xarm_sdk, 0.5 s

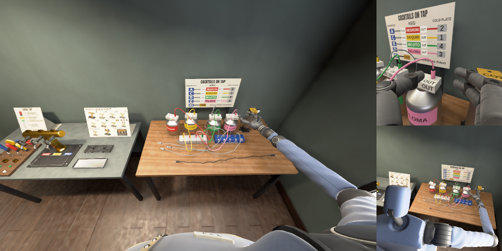R 959 -570 258, 94 34 -5, 34 -94 -3, 67, tips 0 -45 173, 15 44 175, -15 45 175. Base. Camera 137 -16 971, 72 -5 -70, -8 -100 -1
arm.set_servo_cartesian([959.5, -570.5, 257.7, -154.3, -86.6, -6.0])
arm.set_gripper_position(374)
arm.move_thumb(0.0, -45.0, 172.9)
arm.move_index(15.2, 44.4, 174.5)
arm.move_middle(-15.2, 44.5, 174.7)
base.move(0.0, 0.0, 0.0)

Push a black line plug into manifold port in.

arm.set_servo_cartesian([884.7, -607.5, 275.7, -177.1, -69.4, 25.1])
arm.move_thumb(0.0, -45.6, 172.7)
arm.move_index(15.2, 44.8, 174.5)
arm.move_middle(-15.2, 45.2, 174.7)
base.move(-0.1, 0.1, 0.0)
